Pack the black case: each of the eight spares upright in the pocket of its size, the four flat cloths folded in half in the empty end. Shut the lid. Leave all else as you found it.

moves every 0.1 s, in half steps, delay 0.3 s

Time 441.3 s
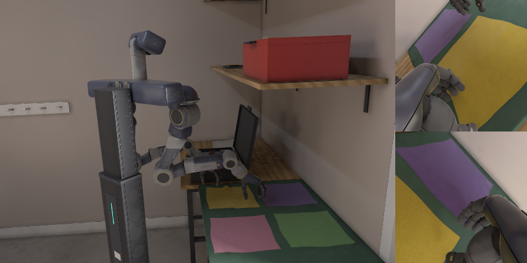C514 R558666587503600502595496529052t515513625i521581626m504581626r487582622l472584610e457629575 L512668631504600499403504526057t515489624i521417625m504417626r488421622l472416610e410635631

R445488501499494504500 L546484506500492503500
R448492501500494503500 L544488505500494503500
R452494502499494501500 L541492505500496503500
R460496502 L533496503501496501500
R470498500499498501500 L524498503501496501500
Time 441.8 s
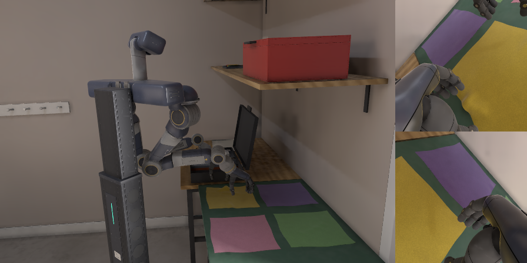C514 R544661587501600501594499533060t515509624i521584626m504584625r488585622l472586609e444620580 L525662633501600499402501522060t515491624i521416625m504416626r488415621l472413609e424633635

R482500499 L511498502
hold
hold
hold
hold
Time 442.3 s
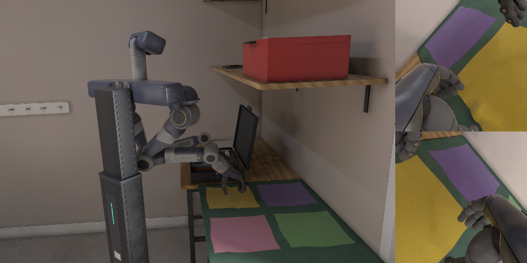C514 R536661588500600500593500536060t515509624i521584626m504584625r488585622l472586609e436613580 L532661634499600500402499519060t515491624i521416625m504416626r488415621l472413609e433631637

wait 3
Li500499500
Lt500504501i499495501m500509496r500504500
Lt500511501i497487501m500524485r500519492l502513501
Lt500517499i495483499m501538463r501540472l505537490
Lt500517498i495485498m502529457r502538455l507547467
Lm502515470r502522455l505532453
Lm501504487r501506473l502511464
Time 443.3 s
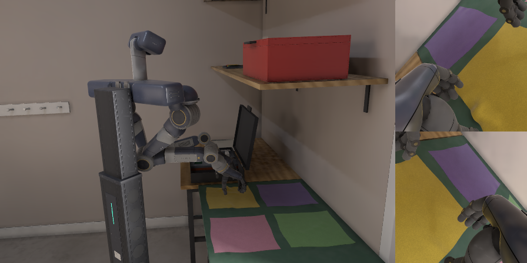C514 R536661588500600500593500536060t515509624i521584626m504584625r488585622l472586609e436614580 L531661634499600500402499519063t515498625i519406626m504434616r488428617l473421610e433631637

Lm500501494l499499484
Lm500500495r500501497l501500496
Ri500501500 Ll500500498
Rt500497501i499505501m500492498r500497500
Rt500490501i497512501m501478487r500479493l502489501 Ll500500498
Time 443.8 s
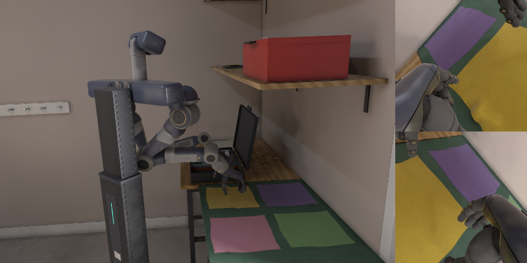C514 R536661588500600500593500536060t515509624i521584626m504584625r488585622l472586609e436614580 L531661634499600500402499519071t515512623i515397624m506457577r490460568l478461563e433631637

Rt500483500i495517499m502463466r501462476l504468492
Rt500483498i495515497m502469459r502460453l507455471 Ll500499499
Ri497509497m502483468r502478456l505466453
Rr501493473
Rm500498493l500499479
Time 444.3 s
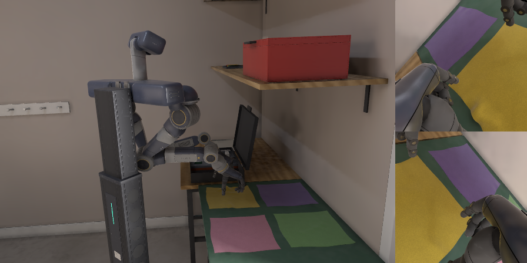C514 R536661588500600500593500536065t515496625i517600626m505553602r489554606l475563607e436614580 L531661634499600500402499519071t515512623i515397624m506456574r490460566l479462560e433631637

Rm500500495r500500498
Rr500500498l500501497
Rr500500498l500500498
Rr500500498
Rr500500498
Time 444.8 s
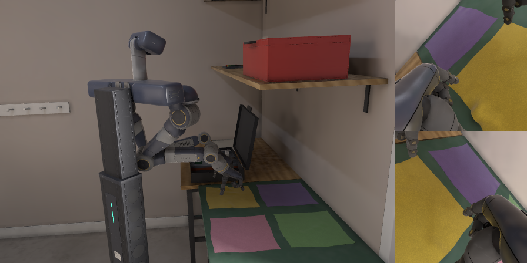C514 R536661588500600500593500536069t515488623i515602625m506543576r490540569l479539561e436613580 L531661634499600500402499519071t515512623i515397624m506456574r490460567l478461560e433631637

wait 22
R500504500t500506501i500498500 L500504497t500494502i500502501
R501512499501500499500t500515501i500489500 L504512496499502499500t500485501i500511501
R500518497t500515501i500490500 L505518494500502497500t500485501i500512501
R498522496501500499500t500512500i500493499e500498503 L507520495500502497500t500489500i500512500
R500524497t500510500i500491499 L505522494500504497500t500490500i500510500
R500526497501500499500t500506500i500495500 L504522496t500497500i500502500
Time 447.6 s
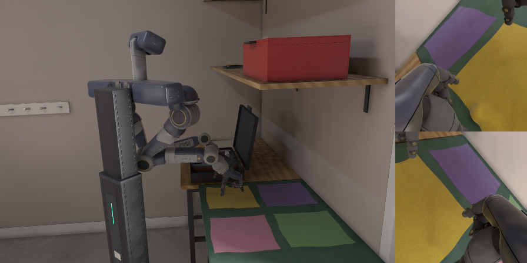C514 R536662588501600500593499536060t515495624i515597626m506543575r490540567l478539560e436614580 L532662634500600499402500520063t515506625i515400626m506456574r490460567l478461560e433631637

R500524497501500496500t500505500i500495500 L503524497501502496500t500492500i500506500m500500498r500499498l501500498
R499524499t500503500i500497500m500500499r500500499 L501524496501502496500t500501500i500499500m499500500r500499500l501500500
R499524499t500507500i500492500m500500497r500500498l501500498 L500524497500502497500t500496500i500504500m500500499r500500499l501500499
R499524499t500501500i500498500m500500499r500500499l501500500 L499524499499502499500t500499500m500500501r500500501l500500501
R499522499t500499500m500500501 L499522501t500497500i500504500r500500499l500501500
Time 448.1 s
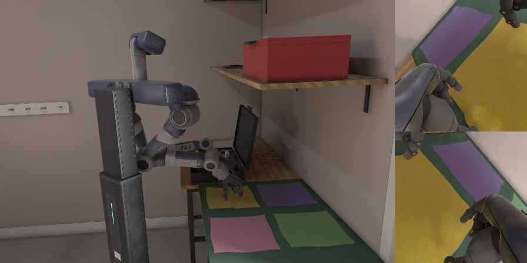C514 R537669587502600501593497536039t515510624i515585625m506543575r490540567l478539560e435614579 L534669633502600500402502522042t515492625i515414626m506456574r490460566l478461560e432631637

R499518499r500500501l500500501 L497518500t500492499i500508499m500500498r500500498l500500498
R499512499 L499512499t500499500i500502500m500500501r500500501l501500500
R499508499 L499508499t500501500i500498500m500500501r500500501l500500501
L499504499t500504500
hold
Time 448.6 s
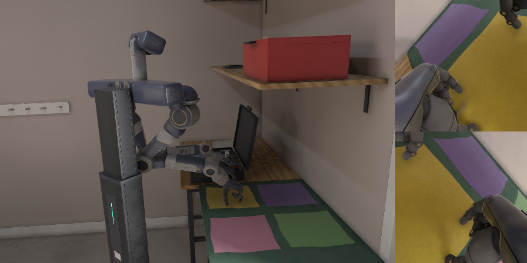C514 R537675587503600501593497536035t515512624i515581625m506543574r490540566l479539559e436614578 L534675633503600499403503523034t515487625i515420626m506456574r490460565l479461559e431631636

hold
hold
R500500500 L499500499
R500502500 L499504499
R499504499 L499506499
L497508500
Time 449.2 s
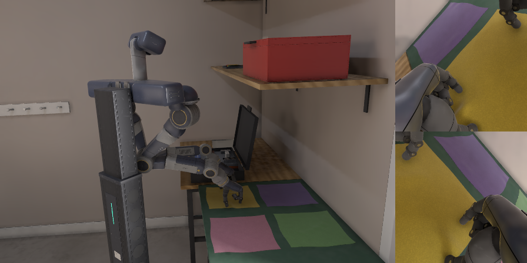C514 R537676587503600501593497536036t515511624i515582625m506544574r490540566l479539559e436615578 L534676632503600499403504523036t515489624i515418626m506456574r490460566l478461560e431631636

R497502500
R499504501 L497508500
hold
R499504499
hold
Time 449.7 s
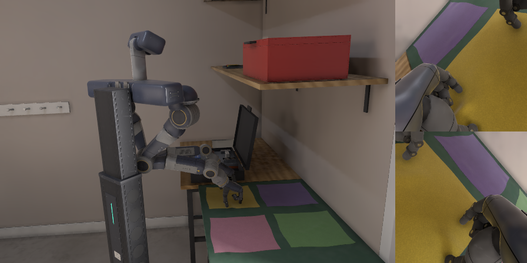C514 R537677587503600501593497536036t515512624i515582625m506544574r490540566l479539559e436615578 L534677632503600499403504523037t515489624i515418626m506456574r490460566l478461560e431631636

Lt500499501
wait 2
Rt501499500 L496510499t499499500
L497510500500500500500
R499506499500500503500 L497510500502500504500
L499508499500500506500
R500506500499500501500 L499508499500500503500t499499500
hold
